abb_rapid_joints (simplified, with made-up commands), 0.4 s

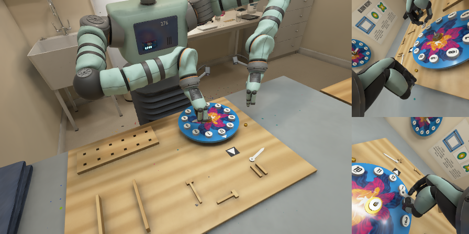R joints 80 32 -70 109 81 -122 139, 496 -13 79, 1 0 -100, 99 -17 1, 2, tips 15 28 91, 16 47 92, 5 37 54. L joints 106 76 -115 119 66 -28 53, 491 192 68, 0 0 -100, -77 64 0, 0, tips 18 -37 68, 15 -41 105, 5 -37 63. Torso joints 201. Base. Camera 915 -239 480, -74 25 -62, 40 91 -10
T_ROB_R: MoveAbsJ [80.5,32.2,-69.9,109.0,80.8,-122.2,139.1], v10, fine, tool0;
T_ROB_R: g_MoveTo 1.9;
T_ROB_R: Set_thumb [14.6,27.7,90.9];
T_ROB_R: Set_index [15.8,46.8,92.1];
T_ROB_R: Set_middle [5.3,37.5,54.0];
T_ROB_L: MoveAbsJ [105.7,75.7,-115.2,119.3,66.4,-27.9,53.2], v10, fine, tool0;
T_ROB_L: g_MoveTo 0.0;
T_ROB_L: Set_thumb [17.7,-37.1,67.6];
T_ROB_L: Set_index [14.5,-40.8,104.8];
T_ROB_L: Set_middle [5.2,-36.7,62.5];
Set_torso [201.2];
Set_base [0.0,0.0,0.0];

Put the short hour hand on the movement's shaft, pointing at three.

T_ROB_R: MoveAbsJ [79.7,29.4,-71.3,112.8,78.1,-120.4,135.2], v150, fine, tool0;
T_ROB_R: g_MoveTo 0.0;
T_ROB_R: Set_thumb [15.4,32.5,88.8];
T_ROB_R: Set_index [16.1,43.8,90.3];
T_ROB_R: Set_middle [5.2,37.0,54.6];
T_ROB_L: Set_thumb [17.7,-37.2,67.7];
T_ROB_L: Set_index [14.6,-40.4,105.1];
T_ROB_L: Set_middle [5.4,-36.6,62.9];
Set_base [-0.1,0.0,0.0];
